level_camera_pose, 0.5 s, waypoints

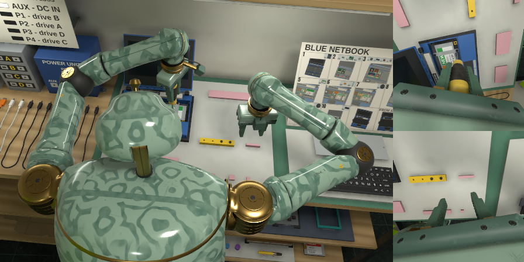R 200 871 650, -1 100 6, 100 1 9, 52. L -48 828 764, 0 100 1, -49 1 -87, 29. Base. Camera 1842, 3 80 60, 100 -3 0
R550718412499600506600501509052 L488707441500600501451501413029 B500500500

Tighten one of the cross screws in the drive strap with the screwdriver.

R550718413 L487708441500600501418501443000
